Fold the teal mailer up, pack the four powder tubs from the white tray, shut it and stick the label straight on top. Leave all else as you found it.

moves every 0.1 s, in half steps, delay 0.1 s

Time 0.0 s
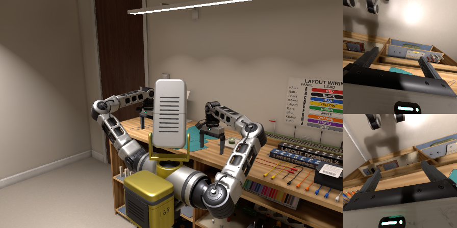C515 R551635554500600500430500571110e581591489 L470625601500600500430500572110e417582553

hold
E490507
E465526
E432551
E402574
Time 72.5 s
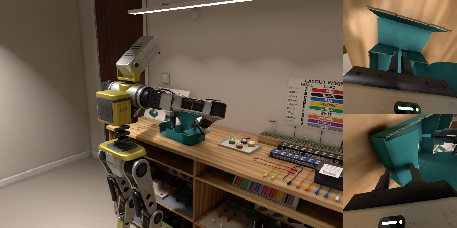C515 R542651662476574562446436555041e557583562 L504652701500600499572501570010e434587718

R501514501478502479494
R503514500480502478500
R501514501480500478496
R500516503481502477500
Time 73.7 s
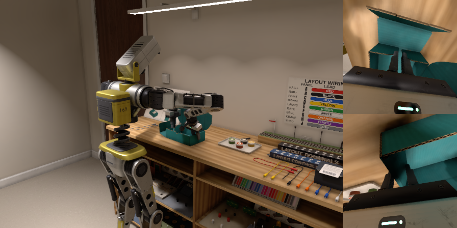C515 R543659663527590535431492572030e558580584 L504652701500600499572500570010e434587717

R507508496499500484488
R509502492502500490500
R509496492503500494500
hold
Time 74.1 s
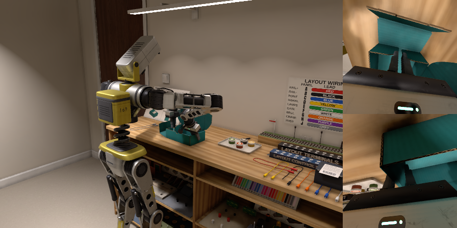C515 R543659662536586537430499572024e558581586 L503652701500600499572501570010e434587718

R509500495499502499490
R509502495497502500490
R509502495496500498490
R507502496497500497490
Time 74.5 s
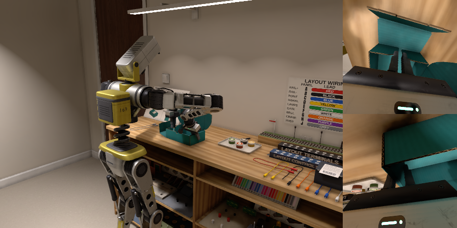C515 R543659662536586537430498572020e558581585 L503652701500600499572501570010e434587718

R506502497497500497490
R506504497496500498490
R506504497496500498491
R504502499497500497492
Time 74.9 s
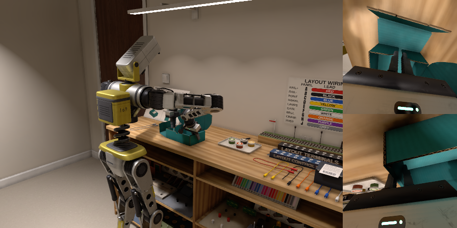C515 R544659661536586537431498572016e558581585 L503652701500600499572501570010e434587718

R503502500497500497492
R503502500497500497492
R503502503497500497493
R503502503496500498494
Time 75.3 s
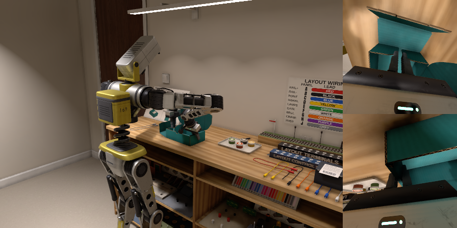C515 R544659661536586537431499572012e558581585 L504652701500600499572501570010e434587718

R503504503497500500494
R501504504499500499495
R500504506499500499506
R503506506499498490500
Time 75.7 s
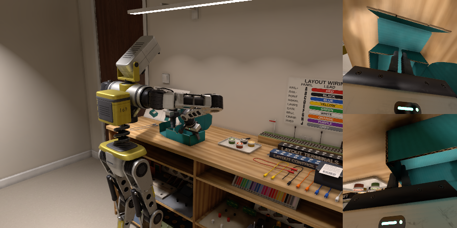C515 R544659661537586535431500572010e558581586 L504652701500600499572500570010e434587718

R508510503495498480511
R515514502490498469500
R520514504487498466500e487510553
R515518502488500473500
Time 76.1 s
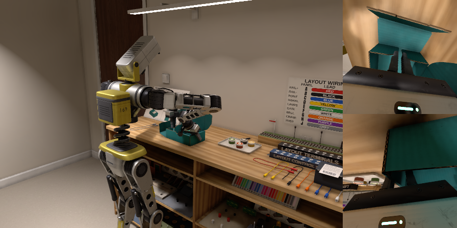C515 R546660662553579532431518570027e556583594 L503652701500600499572500570010e434587718

R514524498491502484500
R509530495493502496497
R510534493
R510534493
